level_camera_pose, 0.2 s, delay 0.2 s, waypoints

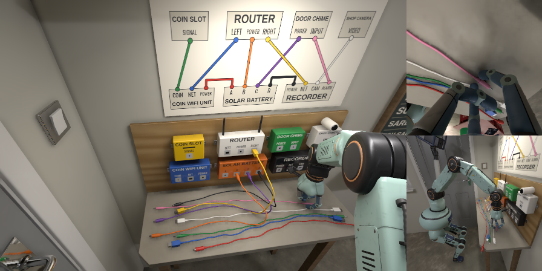R 415 654 475, 5 100 0, 100 -5 7, 28, tips 0 29 102, 15 9 146, -17 10 147. Base. Head -8 34. Camera 1428, 0 56 83, 100 0 0
R604664369505600500600495507028t500500500i500500500m500500500 B500500500 E500500

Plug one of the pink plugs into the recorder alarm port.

R604663369505600500600495508028i501500501m502500501 B499500500 E500501
